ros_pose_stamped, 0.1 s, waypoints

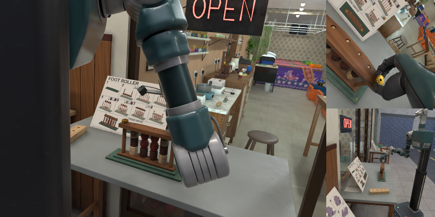R 382 -284 175, -4 -13 -99, 97 -23 -1, 18, tips 16 32 123, 24 63 125, 7 66 125, -10 43 56, -22 42 51. Base. Camera -457 -191 504, 96 -5 -28, -3 -100 9
pose: {position: {x: 0.3818, y: -0.2840, z: 0.1750}, orientation: {x: 0.783, y: 0.619, z: -0.055, w: 0.041}}
gripper: {position: 0.0181}
thumb: {thumb_x: 0.0159, thumb_y: 0.0315, thumb_z: 0.1235}
index: {index_x: 0.0241, index_y: 0.0634, index_z: 0.1246}
middle: {middle_x: 0.0065, middle_y: 0.0658, middle_z: 0.1248}
ring: {ring_x: -0.0099, ring_y: 0.0430, ring_z: 0.0558}
little: {little_x: -0.0217, little_y: 0.0416, little_z: 0.0512}
base: {forward: 0.0000, left: 0.0000, turn_left: 0.000}

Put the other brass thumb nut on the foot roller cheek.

pose: {position: {x: 0.3831, y: -0.2859, z: 0.1732}, orientation: {x: 0.949, y: 0.309, z: -0.065, w: 0.015}}
gripper: {position: 0.0035}
thumb: {thumb_x: 0.0161, thumb_y: 0.0419, thumb_z: 0.1203}
index: {index_x: 0.0223, index_y: 0.0585, index_z: 0.1229}
middle: {middle_x: 0.0064, middle_y: 0.0597, middle_z: 0.1229}
ring: {ring_x: -0.0100, ring_y: 0.0433, ring_z: 0.0556}
little: {little_x: -0.0210, little_y: 0.0407, little_z: 0.0520}
base: {forward: -0.0001, left: -0.0005, turn_left: 0.000}
